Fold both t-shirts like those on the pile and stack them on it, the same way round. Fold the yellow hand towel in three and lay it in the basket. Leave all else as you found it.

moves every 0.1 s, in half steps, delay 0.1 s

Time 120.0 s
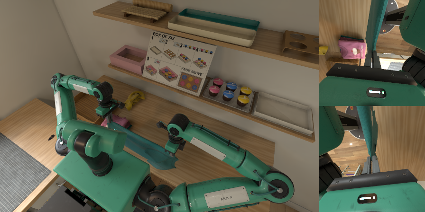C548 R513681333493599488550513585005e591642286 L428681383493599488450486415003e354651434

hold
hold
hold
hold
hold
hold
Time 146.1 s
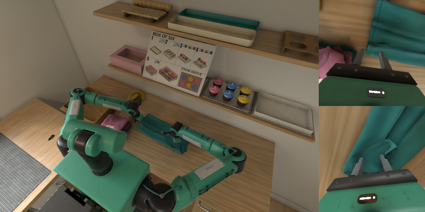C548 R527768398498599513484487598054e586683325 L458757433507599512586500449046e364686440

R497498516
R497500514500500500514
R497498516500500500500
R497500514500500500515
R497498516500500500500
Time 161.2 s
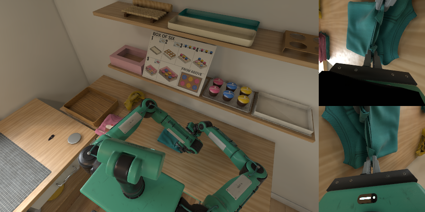C548 R548762412450581530430441541006e611698311 L531761386461579547570559459006e480677404

R512500489500500500508 L512500489500500500507
R506498494 L508498494
R504498495500500500516 L504498495500500500518
R502496494 L502498494
R506498494497500495500 L504498493497500495500
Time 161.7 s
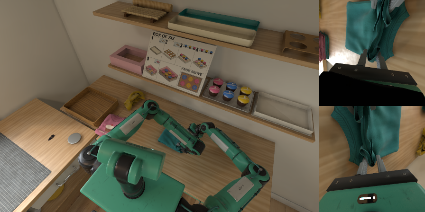C548 R551762410450581530430441541028e613699309 L534761384461579547570559459028e483678402

R511498491494500487500 L511498491492500487500
R515500488489500482500e500466519 L516498489487500481500
R518500485486500479500e500462519 L520500485484500478500e481502513
R525500483487500477500e496472518 L523500482484500478500
R528502480487500477500e496478513 L526500479486500479500
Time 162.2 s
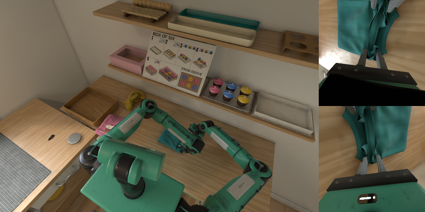C548 R555762408461589523423454545028e613693311 L538762381472588539577545454028e480679404

R527504477486500479503e494478517 L526502479485498480500
R523504480486500479500e494474517 L525504483485498480500
R520500485486500479500 L519502487484500478500
R512500489487500477500 L512500489484500478500
R504494495488500479504 L504494495487500481506
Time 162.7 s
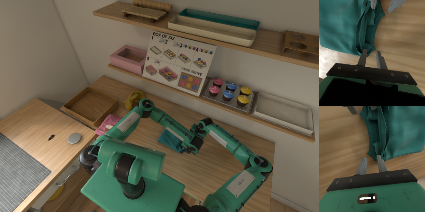C548 R562763403479597512417476549031e612686314 L545763377489596527583524450028e476681407

R496484501492500487500 L496484501492500487500
R491472503495500490504 L490472505495500490505
R485462506494500492500 L487462508494500492500
R480458508494500492505 L484460510494500492505
R483464507494500492500 L484464511496500492500
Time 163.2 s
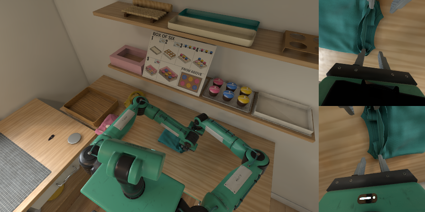C548 R561757404490599506414488551044e609681320 L544757378499598520585511449044e467680412

R488474504496500492500 L487476506498500493500
L493488502
L498496499498500499500
hold
R498498499
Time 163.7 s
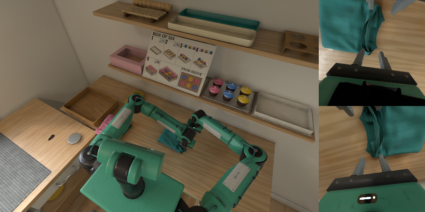C548 R559753405494600503414493551044e607677323 L542753379503598518586507449044e462678415

R493498502499500497494 L487500502
R483498507497500495500 L467500510499500497500e470494513
R473498512494500492495 L449500521499500496503
R466498514495500490500e465488541 L436498527497500495500
R461498515495500490495e461490542 L429500529497500495500
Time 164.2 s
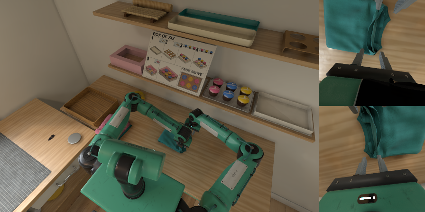C548 R555753407498600501414498551033e604677327 L535753382505598518586505449047e456677417

R462496513495500490500 L425500530497500495500
R465498510495500490494 L422500531499500496503
R468500506495500490500 L422500531499500496500
R468500502494500492500 L422500531499500497500
R467500498 L424500532499500497500e409494508
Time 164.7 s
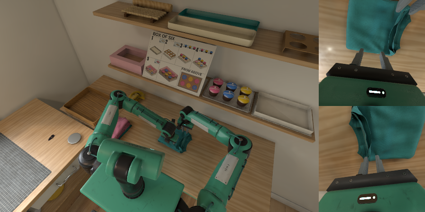C548 R546753410507600496414508551022e594675336 L516753390510598516586500449050e433677423

R466506489499500497496 L427500529497500497503e408492503
R465510480499500497500 L434498527497500495500
R462512475497500495500 L442498523
R463516473 L449500519499500496500
R468518475499500497496e485506512 L462500513499500496503
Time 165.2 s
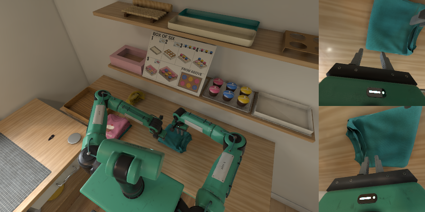C548 R537756406511599494414512550018e590675340 L498754397513598514586496449053e409676423

R478520478499500497500 L474500508499500497500
R486520485 L488498504499500497500
R493526489
R496530492 L501498498
R497534495
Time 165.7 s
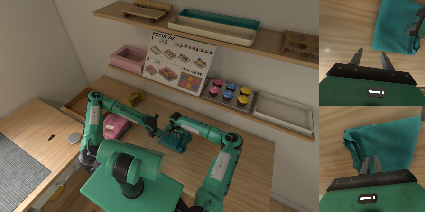C548 R532762402512599493415514550014e588678341 L493754399516598513586493449056e399677422

R499530497
R499524497
R501514496500500500510
R504506493
R507502492500500500513
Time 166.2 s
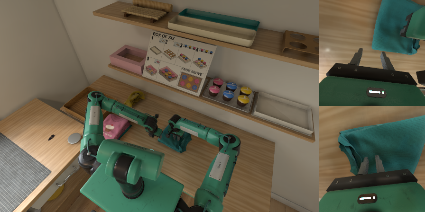C548 R532768402512599493415514550024e587682342 L493754399516598513586493449056e399677422

R509502491501500503500
R512502489501500503510
R515502488
R515502488500500500510
R515502488
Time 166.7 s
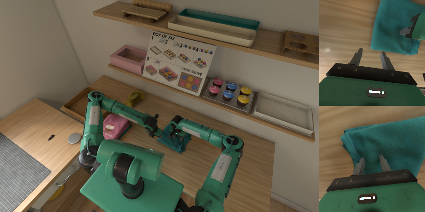C548 R534767401510599494414512550053e590682340 L493754399516598513586493449056e399677422

R515504488500500500509e509498492
R515502488e509496492
R515502488500500500511e509498492
R517504487
R516504489500500500510
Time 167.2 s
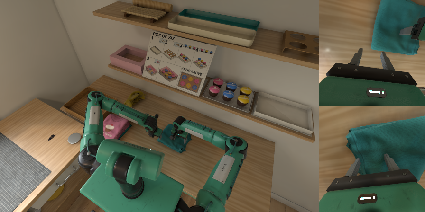C548 R538767399509599495414510551075e593681337 L493754399516598513586493449056e400677422

R516502489
R514504490500500500510
R512502489
R509502491500500500510
hold
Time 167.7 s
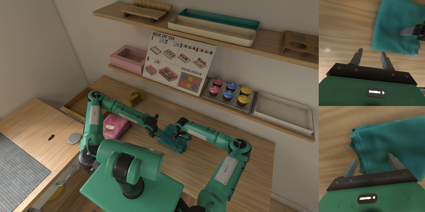C548 R541767397508600496414509551103e596680334 L493754399516598513586493449056e400677422

R504496495
R503484497498500499500
R502468501500500500500
R499454504
R494450506
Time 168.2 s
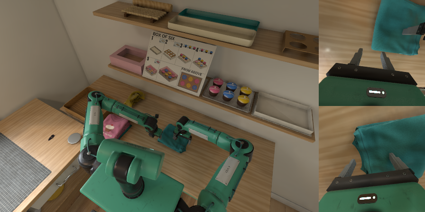C548 R541763397507600496414508551104e597679333 L494754399516598513586493449056e400677422

R493456508499500502500
R492470512501500503493
R489486515e487492513 L503500499499500502500
R482496523500500500486 L506500500497500501500
R476496534 L508498501497500501500
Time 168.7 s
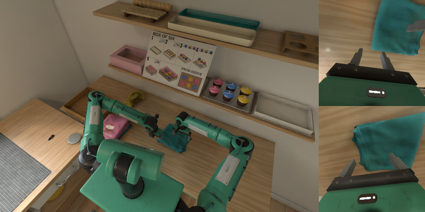C548 R539756400506600497414507551104e596675334 L494754399515598513586493449056e400677422

R469496542500500500479 L510500501497500501500
R465496547 L513500504497500501500
R462498551500500500494 L515500505497500501500
R460498552 L515500505497500501500
R460498552503500499493e438506541 L516500503
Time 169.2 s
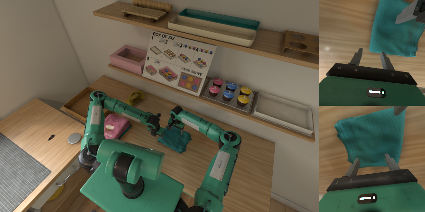C548 R530755413506600496414507551077e585677343 L497754401514598510586493449056e403677422

R461496553503500499500 L516500503497500501500
R463496547502500501493 L516500503
R467498542 L514500503497500501500
R473498535500500500493 L512500502
R479498527 L510498501499500502500
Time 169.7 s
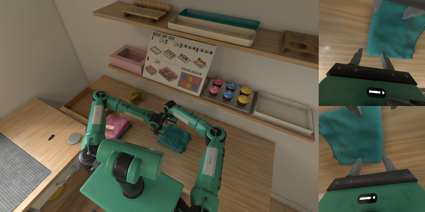C548 R520755426506600496414507551056e570679351 L501755403513599508586492449056e406677423

R487498515 L504498499499500502500
R494496504 L503498499
hold
hold
hold
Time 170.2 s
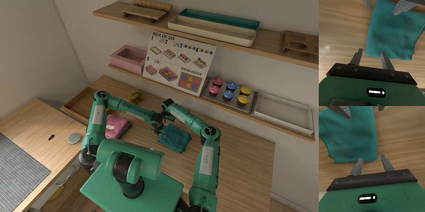C548 R518755429506600496414507551056e564680354 L502755403512599507586493449056e408677423

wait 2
R503498497 L503498497
R506498496 Le508494501
hold
R501498496
hold
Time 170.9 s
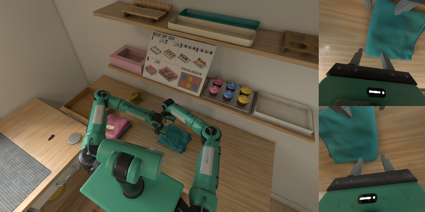C548 R518755429506600496414507551056e565680354 L502755403512599507586493450056e408676423

R499500497500500500497 L499500496500502500497
R501508498 L501508496497502501500
R503518497 L502518494
R505526497 L502526494497500501500
R505530497e494516500 L502530494497500501500
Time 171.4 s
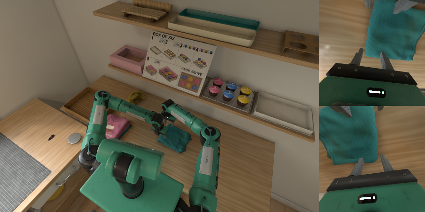C548 R518758429506600496414507551053e565681354 L502757403512599506586493449053e409678423

R503532499e489514503 L502532494497500501500
R501530498502500501497e491518503 L501532496497500501497
R499530497 L499530496499500502500
R501530496 L501528498
R501526496 L501524498
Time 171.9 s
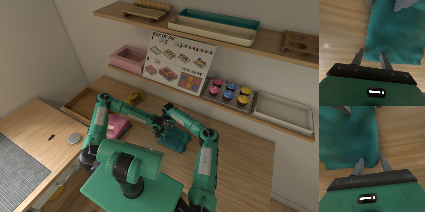C548 R519766429506600496414507551050e564685354 L502766402511599504586493449050e411682423

R501520498 L501520498
R501510498 L501510498
L501504498
hold
hold
hold
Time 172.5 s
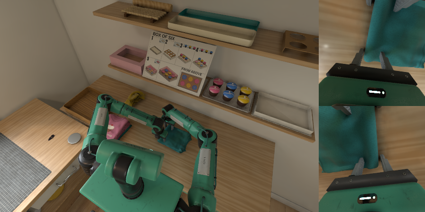C548 R519769429506600496414507551050e562687354 L502769402511599504586492449050e411685423

R501506496500500500494 L501502496499500502494
R504506495500500500488 L503504497499500502488
R504506495 L503504497
R504506495501500503490 L503504497502500501491
R506506494501500503490 L506504496
